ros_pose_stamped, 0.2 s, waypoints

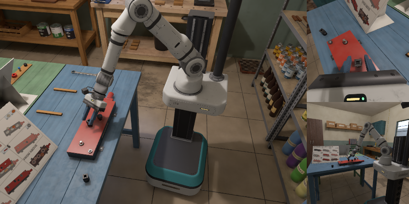R 429 -437 89, 62 -24 -74, -36 -93 0, 40. Base. Camera 1042 67 898, -70 -19 -68, -27 96 1
pose: {position: {x: 0.4287, y: -0.4373, z: 0.0887}, orientation: {x: 0.918, y: -0.172, z: 0.353, w: 0.065}}
gripper: {position: 0.0396}
base: {forward: 0.0000, left: 0.0000, turn_left: 0.000}

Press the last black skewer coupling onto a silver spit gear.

pose: {position: {x: 0.4467, y: -0.4286, z: 0.1107}, orientation: {x: 0.919, y: -0.173, z: 0.348, w: 0.069}}
gripper: {position: 0.0431}
base: {forward: 0.0008, left: 0.0000, turn_left: 0.000}
